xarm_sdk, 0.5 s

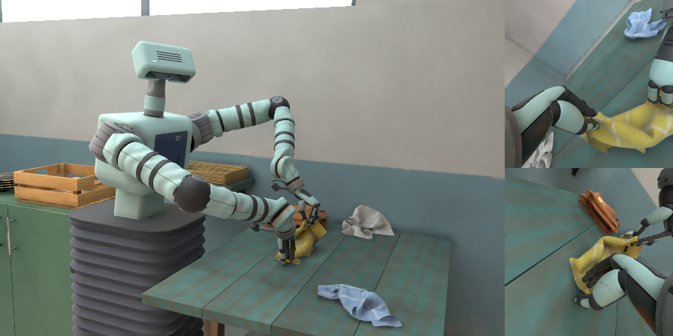R 487 50 813, 1 3 -100, 2 100 3, 22, tips 12 19 105, 17 55 105, 4 53 105. L 515 181 898, 0 0 -100, -100 2 0, 0, tips 10 -31 105, 18 -39 105, 3 -40 106. Base. Camera 920 -1264 1324, -38 91 -16, 92 39 3
right.set_servo_cartesian([486.7, 49.8, 812.9, 178.4, 0.3, 178.9])
right.set_gripper_position(234)
right.move_thumb(12.4, 19.3, 104.6)
right.move_index(17.4, 55.0, 105.1)
right.move_middle(3.6, 53.3, 105.2)
left.set_servo_cartesian([514.7, 180.7, 898.5, -180.0, -0.2, -91.1])
left.set_gripper_position(0)
left.move_thumb(9.9, -31.1, 104.9)
left.move_index(18.4, -39.4, 104.6)
left.move_middle(2.9, -40.2, 106.2)
base.move(0.0, 0.0, 0.0)

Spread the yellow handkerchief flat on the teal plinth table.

right.set_servo_cartesian([486.5, 54.7, 809.7, 178.3, 0.2, 178.9])
right.set_gripper_position(54)
right.move_thumb(12.4, 28.7, 104.2)
right.move_index(17.4, 47.3, 105.1)
right.move_middle(3.6, 44.0, 105.4)
left.set_servo_cartesian([514.8, 180.6, 898.6, -180.0, -0.2, -91.1])
left.move_thumb(19.0, -71.9, 80.1)
left.move_index(13.4, -13.9, 88.2)
left.move_middle(5.1, -24.8, 96.4)
